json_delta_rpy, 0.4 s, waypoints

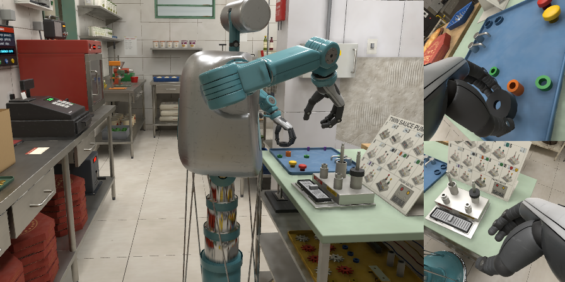R 258 -323 334, -35 43 -83, 94 13 -33, 40, tips 15 19 125, 21 74 125, 4 74 125. L 337 504 63, 0 0 -100, -84 54 0, 44, tips 15 -16 124, 24 -74 125, 6 -75 125. Base. Camera -53 -1414 529, 1 97 -23, 100 -1 0

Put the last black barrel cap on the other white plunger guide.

{"right": {"position": {"x": 0.6, "y": -0.3, "z": -0.2}, "thumb": {"thumb_x": 0.2, "thumb_y": 0.1, "thumb_z": 0.0}, "index": {"index_x": -0.1, "index_y": -0.6, "index_z": 0.0}, "middle": {"middle_x": 0.0, "middle_y": -0.4, "middle_z": -0.7}}, "left": {"position": {"x": 55.0, "y": -123.2, "z": 60.9}, "rotation": {"roll": -0.2, "pitch": 0.0, "yaw": 2.5}, "grip": 0.30, "thumb": {"thumb_x": 0.8, "thumb_y": -11.4, "thumb_z": -2.0}, "index": {"index_x": -0.6, "index_y": 5.2, "index_z": -0.9}, "middle": {"middle_x": -0.1, "middle_y": 6.4, "middle_z": -1.1}}, "base": {"forward": 0.0, "left": -0.1, "turn_left": 0.0}}
